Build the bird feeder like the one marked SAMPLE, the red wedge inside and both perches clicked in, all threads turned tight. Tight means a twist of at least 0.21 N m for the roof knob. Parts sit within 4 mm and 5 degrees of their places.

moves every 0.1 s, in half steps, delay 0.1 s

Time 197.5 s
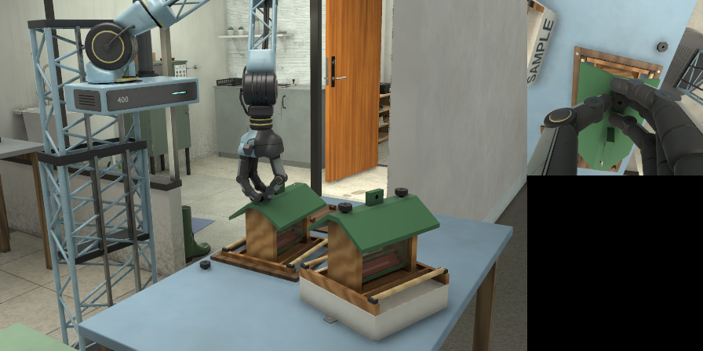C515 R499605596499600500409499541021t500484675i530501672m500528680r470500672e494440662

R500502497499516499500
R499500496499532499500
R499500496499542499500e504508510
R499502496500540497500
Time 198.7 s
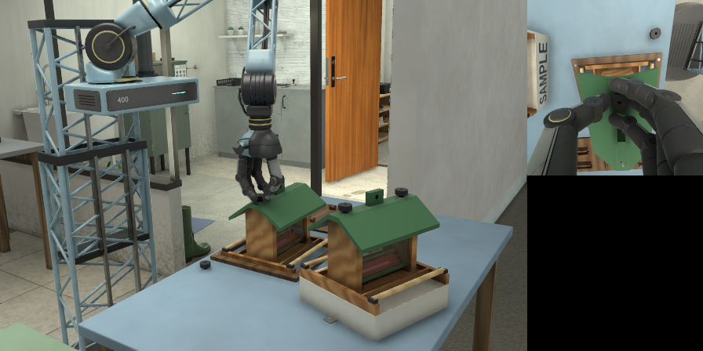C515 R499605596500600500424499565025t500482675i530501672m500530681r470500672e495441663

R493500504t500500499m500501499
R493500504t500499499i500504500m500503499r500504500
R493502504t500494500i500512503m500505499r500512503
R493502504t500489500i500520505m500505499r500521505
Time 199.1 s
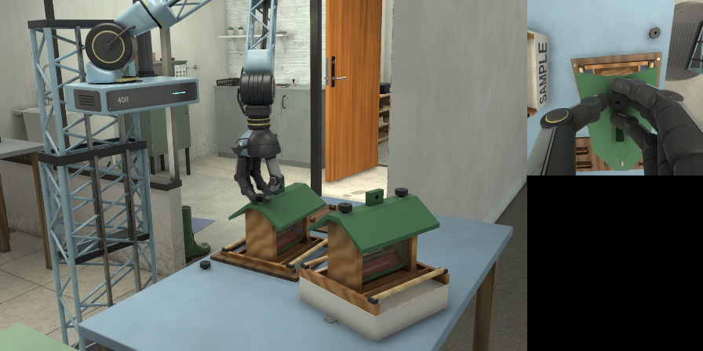C515 R498605597500600500424500565030t500478675i530504672m500531680r470503672e495440663

R493500504t500485500i500523505m500506499r500523505
Rt500486500i500518503m500504499r500519504
R499496501t500494500i500511502m500501499
R500476500t500500501i500506501m500499499r500506501e490486515
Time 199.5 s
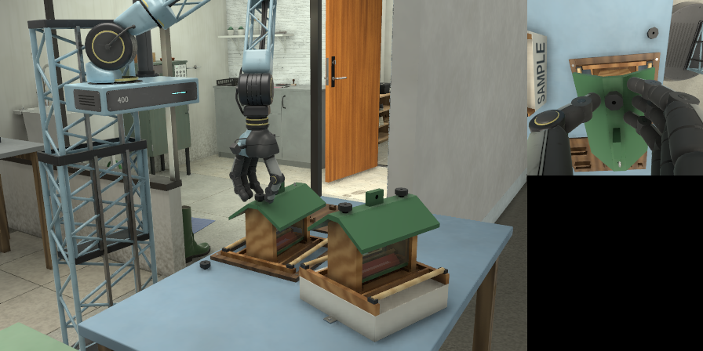C515 R497605597500600500424500565050t500464675i530528677m500537679r470528677e494440663

R493456499m500497500e480472520
R462466496t500502500m500497500
R428496490m500497500
R405530484
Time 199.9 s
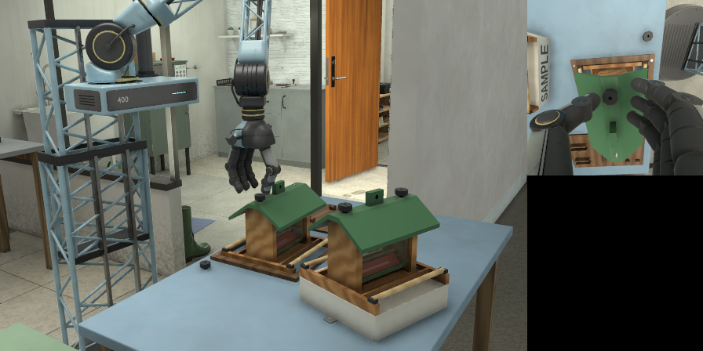C515 R492599597500600500424500565046t500465676i530532678m500534678r470531678e491435665

R400546484m500498500e513520431
R400560487e527544431
R407568488e537564438
R422574492497496497500e547586456
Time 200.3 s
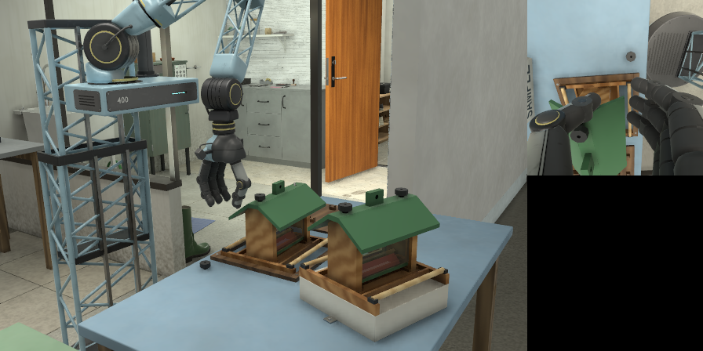C515 R473609594500600500424500565043t500466676i530532678m500532678r470532678e493439652

R438576494494490494500e551600472
R456562498487484490500e549602505
R475542500482480484500e546602538
R484528501476478479500e542598554
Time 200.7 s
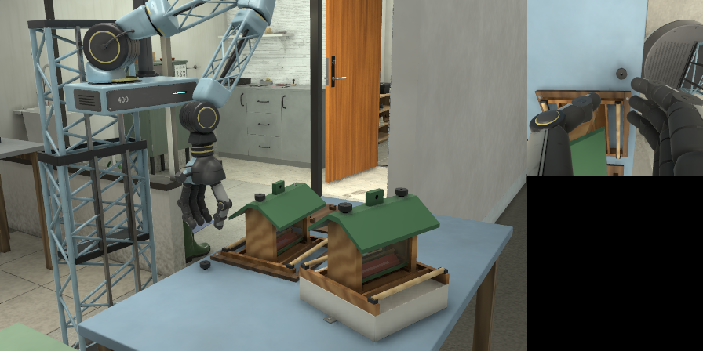C515 R461624593507600494419509557043t500466676i530532678m500532678r470532678e505462648

R489524500473474479500e534596540
R486536497476460487500e528588514
R484552496482444501500e520584492
R490556499497442517500e507550473
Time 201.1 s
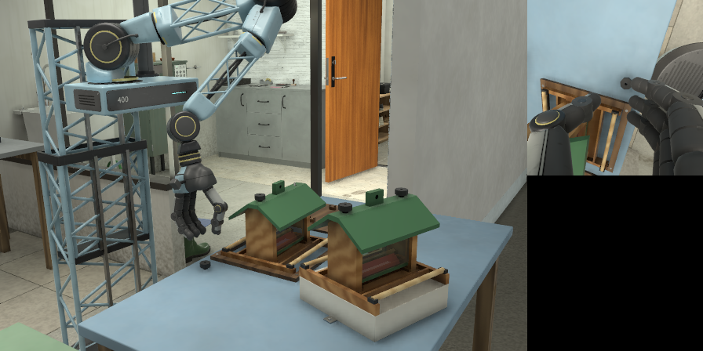C515 R459630593518597483410523537043t500466676i530532678m500532678r470532678e510476652

R496548499514452528500e495502452
R500538497522462531500e486468432
R500532494521470527500e485474433
R503524494515480518500e490484453
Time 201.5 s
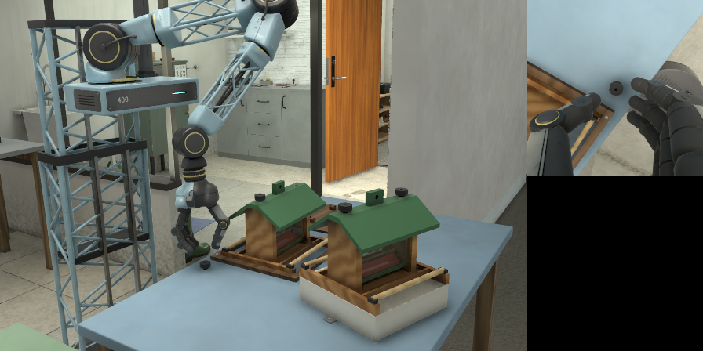C515 R457639593506600495400506507043t500466676i530532678m500532678r470532678e510480644

R501512499507490510500e493492473
Re496494487
hold
hold
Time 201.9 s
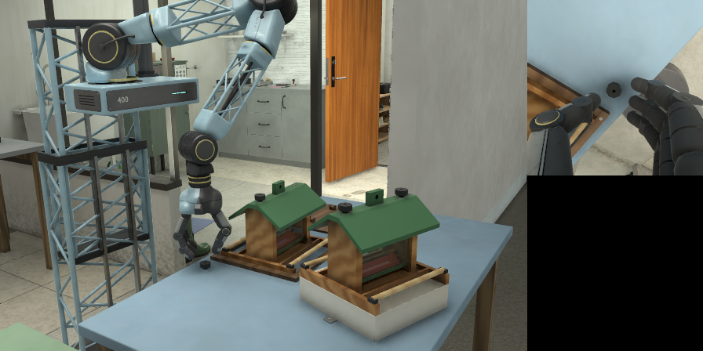C515 R457642592500600500400500500043t500466676i530532678m500532678r470532678e509478637

R501506501501508501500
R501512499501516501500e499506487
R501516499501526499500e497506477
R501518499501532499500
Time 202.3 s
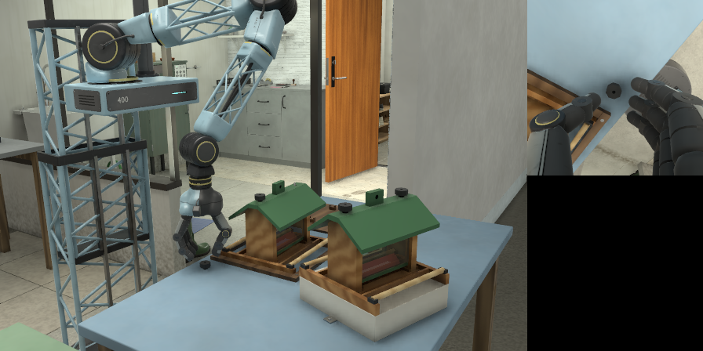C515 R458643592499600501400499507043t500466676i530532678m500532678r470532678e508478636

R501518499500536500500
R503520497500534500500
R501528499500522500500
R500534500
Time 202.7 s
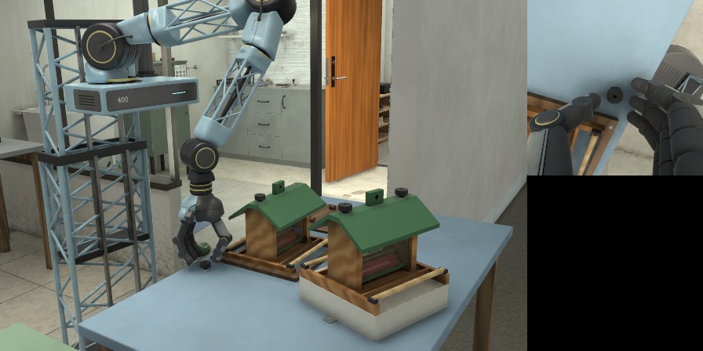C515 R458647592500600501405499531043t500466676i530532678m500532678r470532678e507479629

R499526499500502500500
R500510500
hold
hold
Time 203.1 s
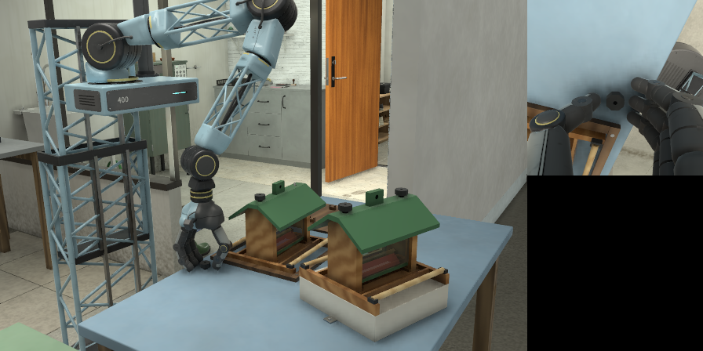C515 R458651592500600501405499532043t500466676i530532678m500532678r470532678e507483627

Rt500503500i500497500m500497500r500497500
Rt500507500i500493500m500493500r500493500
Rt500510500i500490500m500490500r500490500
Rt500511500i500489500m500489500r500489500
Rt500507498i500496499m500496499r500496499
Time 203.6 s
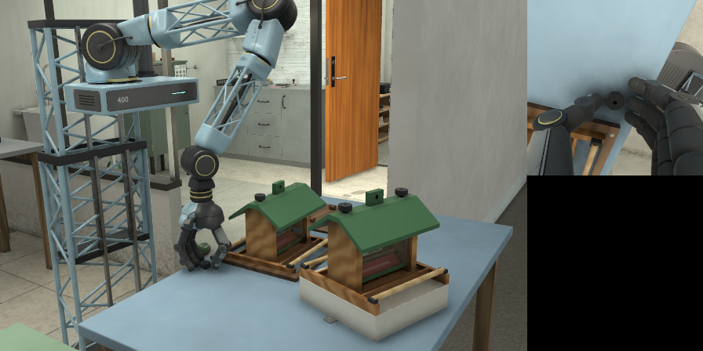C515 R458651592500600501405499532032t500471676i530526678m500526678r470526678e508483627

Rt500518493i500492497m500491497r500492497
Rt500527487i500487495m500484494r500487495
Rt500527487i500487495m500481493r500487495
R500486500t500523490i500490497m500476492r500490497
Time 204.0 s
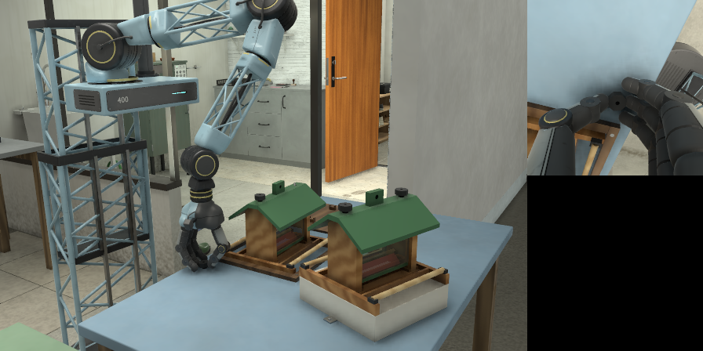C515 R458651592500600501405499532022t500481673i530515675m500526679r470515675e508483628

R500462500t500518493m500472490
R500432500t500514495i500498501m500470490r500498501e483426506
R504408501t500511496i500501501m500475492r500501501e473396510
R506394506t500507498i500504502m500478494r500504502e467384524
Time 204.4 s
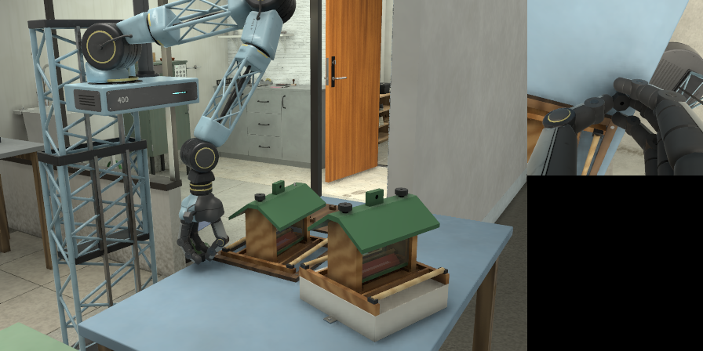C515 R458644592500600501405499532021t500486672i530506673m500530680r470506673e506475628

R510392507t500504499i500505502m500480494r500505502e462380532
R514396509t500502500i500506502m500482495r500506502
R521402513t500501500i500505502m500484496r500505502
R524406516t500501500i500505502m500486496r500505502
